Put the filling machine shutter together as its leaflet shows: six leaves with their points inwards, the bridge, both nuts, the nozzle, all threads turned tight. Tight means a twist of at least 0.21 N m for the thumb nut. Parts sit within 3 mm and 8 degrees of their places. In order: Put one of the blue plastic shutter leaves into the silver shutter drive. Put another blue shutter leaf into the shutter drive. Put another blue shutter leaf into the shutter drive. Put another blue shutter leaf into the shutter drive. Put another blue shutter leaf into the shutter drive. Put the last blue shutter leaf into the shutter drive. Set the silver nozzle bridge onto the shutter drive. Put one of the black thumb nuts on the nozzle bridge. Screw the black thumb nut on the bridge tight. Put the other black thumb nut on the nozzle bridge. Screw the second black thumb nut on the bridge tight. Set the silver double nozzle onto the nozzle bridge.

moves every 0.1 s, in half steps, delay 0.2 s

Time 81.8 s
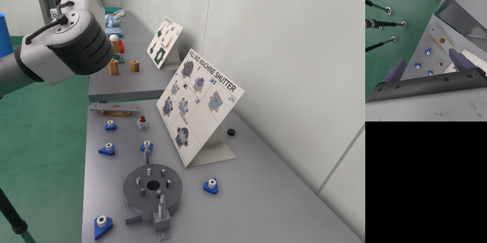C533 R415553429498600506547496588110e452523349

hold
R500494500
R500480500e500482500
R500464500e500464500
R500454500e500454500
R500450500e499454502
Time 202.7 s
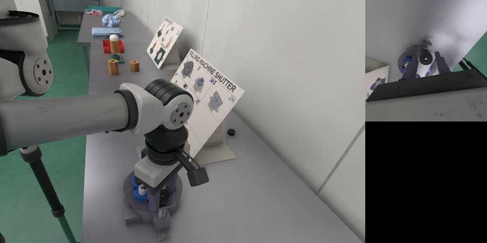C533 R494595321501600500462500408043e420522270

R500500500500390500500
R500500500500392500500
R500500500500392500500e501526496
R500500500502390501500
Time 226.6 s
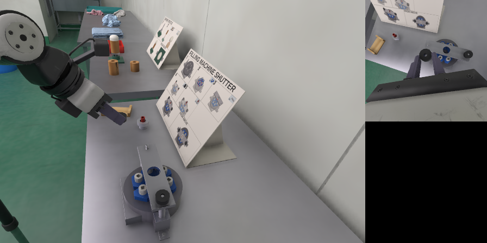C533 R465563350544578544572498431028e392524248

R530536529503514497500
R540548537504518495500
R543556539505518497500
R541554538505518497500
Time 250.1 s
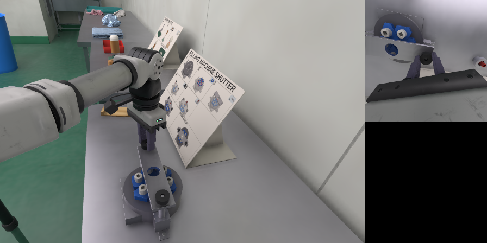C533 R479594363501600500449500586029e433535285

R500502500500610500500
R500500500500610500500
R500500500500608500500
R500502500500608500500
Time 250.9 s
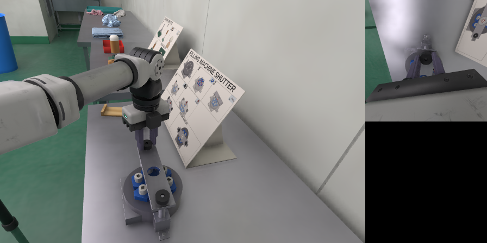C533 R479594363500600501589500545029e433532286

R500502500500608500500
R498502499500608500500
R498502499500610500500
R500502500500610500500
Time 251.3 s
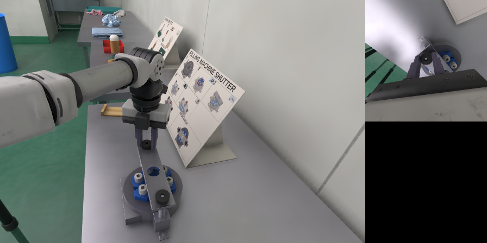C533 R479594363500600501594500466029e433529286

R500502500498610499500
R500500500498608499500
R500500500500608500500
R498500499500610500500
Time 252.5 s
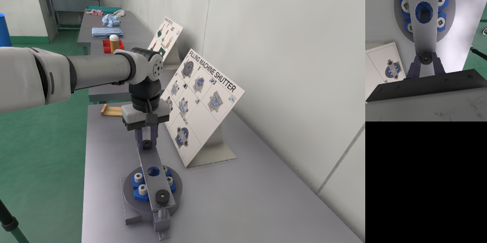C533 R479595363501600501405501469029e431519288

R500500500500562500500
R500500500500522500500
hold
hold
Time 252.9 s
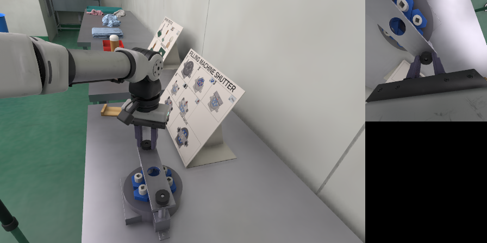C533 R479595363501600500401501517035e431516289

hold
R500500500500492500500
R500500500500454500500
R500500500500414500500
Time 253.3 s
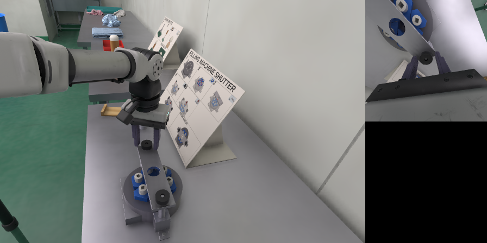C533 R479595363501600500401501515044e431516289

R500500500500394500500
R500502500500390500500
R500500500500392500500
R500500500500392500500
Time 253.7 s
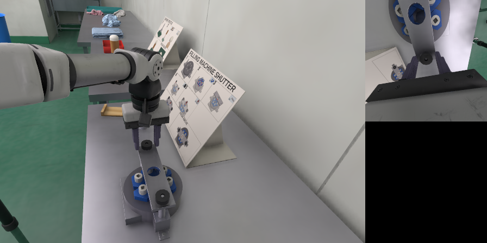C533 R479595363501600501416501445044e432520287

R500500500500390500500
R500500500500390500500
R500500500500392500500
R500502500500392500500
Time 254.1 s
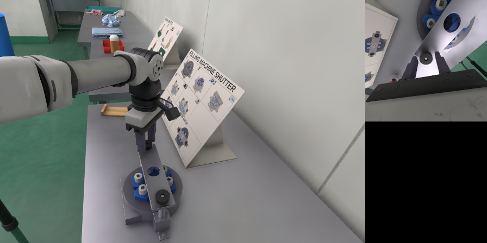C533 R479595363501600501483501401044e432524286

R500500500500390500500
R500500500500390500500
R500500500500392500500
R500500500500392500500
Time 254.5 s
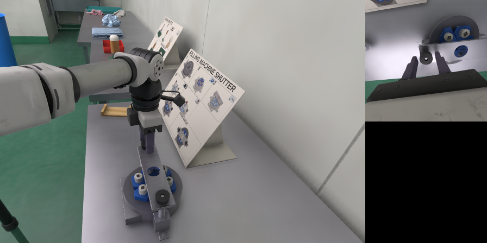C533 R479595363500600501561501421044e432527286

R500500500500390500500
R500500500500390500500
R500500500500392500500
R500500500500392500500
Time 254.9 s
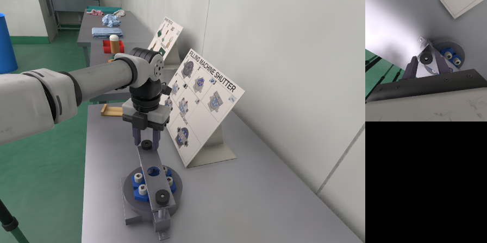C533 R479595363500600501600500490044e433530286

R500500500500390500500
R500500500500390500500
R500500500499392502500
R500502500499392502500
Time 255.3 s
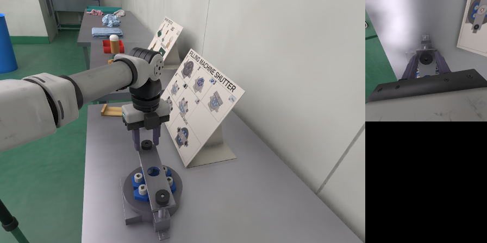C533 R479595363500600500575500566044e433532285

R500502500500390500500
R500500500500390500500
R500498500500392500500
R500500500500392500500
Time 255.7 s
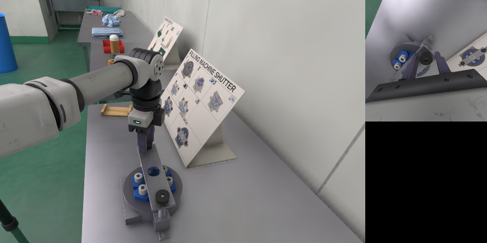C533 R479595363500600500502500600044e433534285

R500500500500390500500
R500500500499398502500
R500500500499436502500
hold
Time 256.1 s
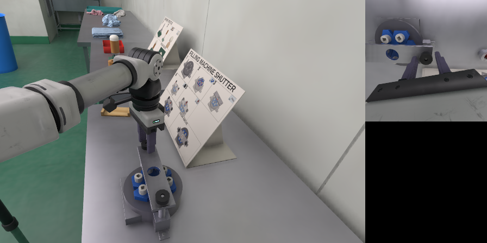C533 R479595363501600500430501571044e433535285

hold
R500500500500500500460
R500500500500500500460
R500500500500500500460
hold
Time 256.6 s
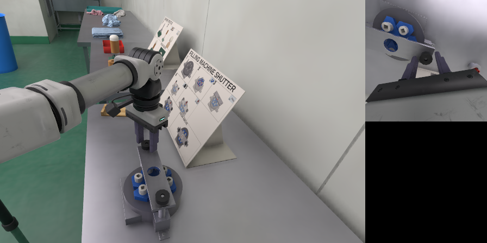C533 R479595363500600500423500564043e433535286

R500500500500500500469
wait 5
R500500500500546500500e498504496
R500500500500592500500
R500500500500608500500
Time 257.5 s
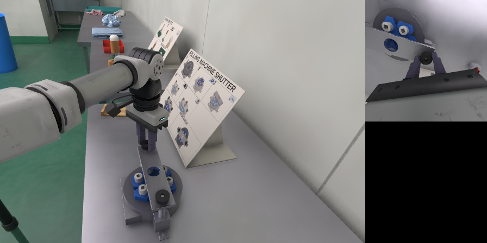C533 R479595363500600500426501567031e433535285

R500500500500608500500
R500500500500610500500
R500500500500610500500
R500500500498610499500
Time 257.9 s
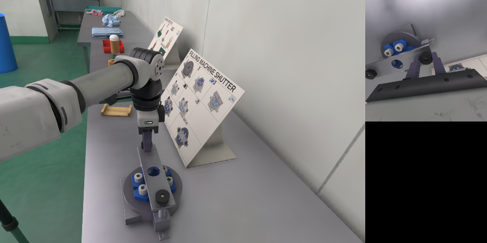C533 R479595363500600500497500600031e433534286

R500500500498610499500e500500500
R500500500498608499500
R500500500500608500500
R500500500500610500500
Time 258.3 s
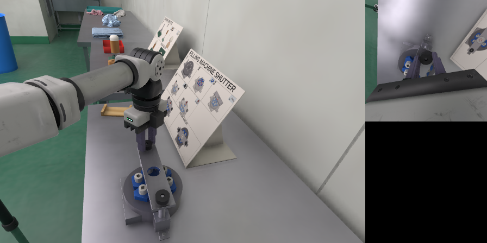C533 R479595363500600500571500570031e433533286

R500500500498610499500
R500500500498610499500
R500500500500610500500
R500500500500608500500
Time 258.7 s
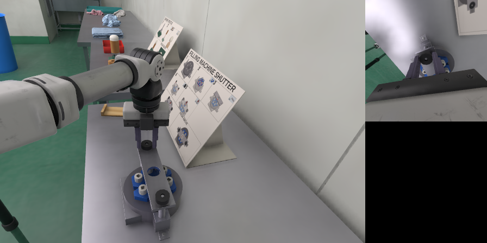C533 R479595363500600500600500495031e433531286

R500500500500608500500
R500500500500610500500
R500500500498610499500
R500500500498610499500
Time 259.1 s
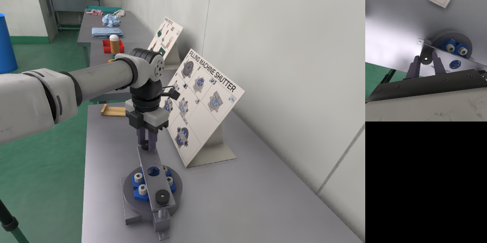C533 R479595363500600501565501424031e433528286

R500500500498610499500
R500500500498608499500
R500500500498608499500e497488500
R500500500500610500500
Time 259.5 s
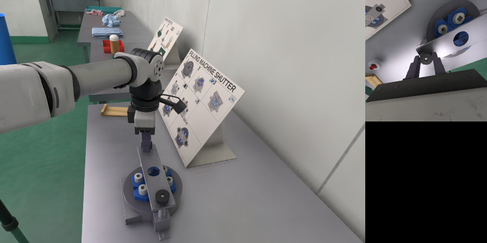C533 R479595363500600501488501401031e432524286

R500500500500610500500
R500500500500610500500
R500500500500610500500
R500500500500608500500
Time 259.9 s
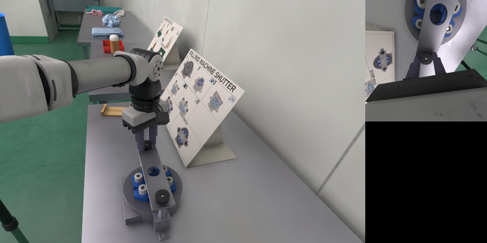C533 R479595363501600501419501441031e432521287

R500500500500602500513
R500500500500564500500
R500500500500522500500
hold
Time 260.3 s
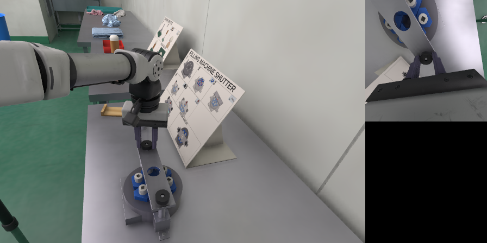C533 R479595363501600500401501513031e431517289

hold
hold
R500500500500494500500
R500500500500460500500
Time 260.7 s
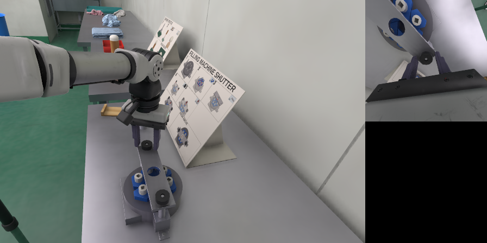C533 R479595363501600500401501517044e431517289

R500500500500422500500
R500500500500406500500
R500500500500404500500
R500500500500404500500
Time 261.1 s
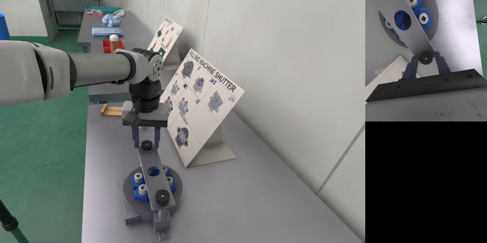C533 R479595363501600501402501479044e432519288

R500500500500404500500
R500500500500402500500
R500500500500402500500
R500500500500404500500
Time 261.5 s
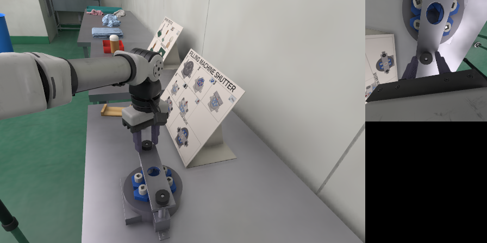C533 R479595363501600501441501419044e432523287

R500500500500404500500
R500500500500404500500
R500500500500404500500
R500500500500402500500
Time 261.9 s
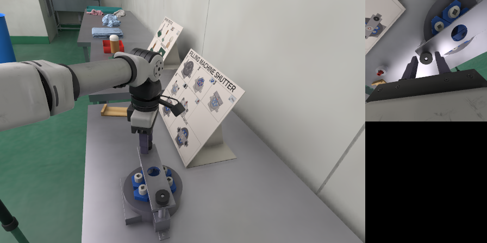C533 R479595363500600501510501401044e432526286

R500500500500402500500
R500500500500404500500
R500500500500410500500
R500500500500444500500
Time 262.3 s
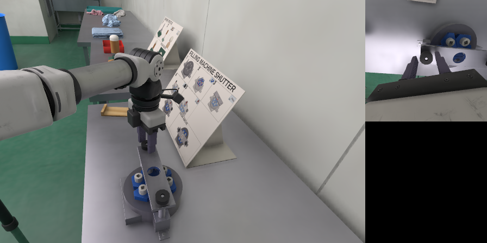C533 R479595363500600501574500433044e433528286

R500500500500480500500
hold
R500500500500500500460
R500502500500502500460
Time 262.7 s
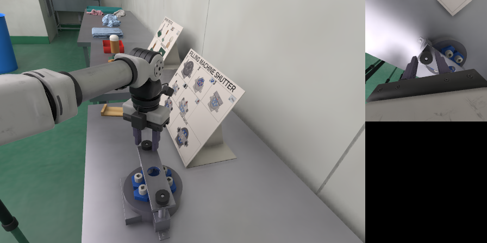C533 R479595363500600501593500462044e433529286

R500502500500502500460
R500500500
hold
R500500500500500500467
hold
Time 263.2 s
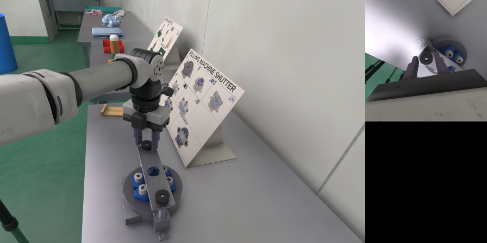C533 R479595363500600501592500461030e433529286

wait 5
R500500500500540500500
R500500500500580500500e500500500
R498500499500596500500
R498500499500596500500
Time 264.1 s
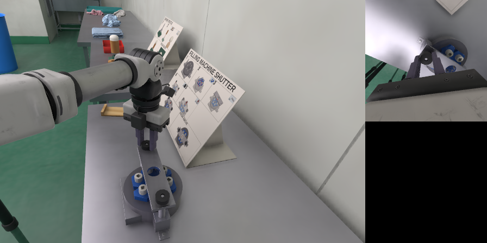C533 R479595363500600501582500443029e433529286

R498500499500596500500
R500500500500596500500
R500500500500598500500
R500500500500598500500
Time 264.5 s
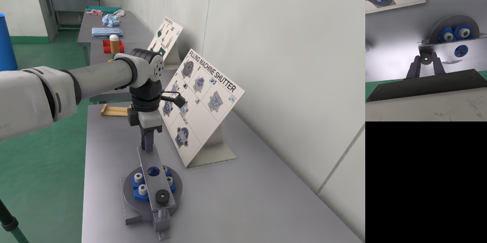C533 R479595363500600501524501403029e432527286

R500500500500596500500
R500500500500596500500
R500500500500596500500
R500500500498598499500
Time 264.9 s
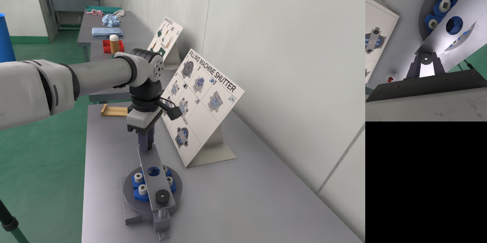C533 R479595363500600501453501411029e432523287

R500500500498598499500
R500500500500590500500
R500500500500556500500e500496503
R500500500500522500500
